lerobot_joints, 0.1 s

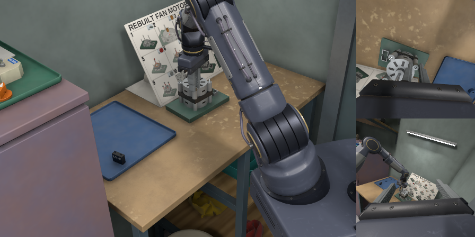R joints 11 -26 5 119 71 62 62, 349 -121 489, 55 83 -7, 78 -48 39, 110. L joints 0 35 -5 87 -20 58 -131, 521 264 113, 0 0 -100, -68 74 0, 16. Torso joints 570. Base. Camera -668 588 857, 80 -18 -58, -25 -97 -5
{"right_j1.pos": 10.7, "right_j2.pos": -25.8, "right_j3.pos": 4.6, "right_j4.pos": 119.4, "right_j5.pos": 70.6, "right_j6.pos": 61.5, "right_j7.pos": 62.3, "right_grip.pos": 100, "left_j1.pos": 0.2, "left_j2.pos": 35.4, "left_j3.pos": -4.6, "left_j4.pos": 86.5, "left_j5.pos": -20.3, "left_j6.pos": 58.4, "left_j7.pos": -130.5, "left_grip.pos": 14, "t1.pos": 569.8, "forward.pos": 0.0, "left.pos": 0.0, "turn_left.pos": 0.0}

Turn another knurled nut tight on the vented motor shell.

{"right_j1.pos": 10.7, "right_j2.pos": -25.8, "right_j3.pos": 4.6, "right_j4.pos": 119.4, "right_j5.pos": 70.6, "right_j6.pos": 61.5, "right_j7.pos": 62.3, "right_grip.pos": 100, "left_j1.pos": 0.2, "left_j2.pos": 35.4, "left_j3.pos": -4.6, "left_j4.pos": 86.4, "left_j5.pos": -20.3, "left_j6.pos": 58.6, "left_j7.pos": -130.5, "left_grip.pos": 23, "t1.pos": 569.9, "forward.pos": 0.0, "left.pos": 0.1, "turn_left.pos": 0.0}
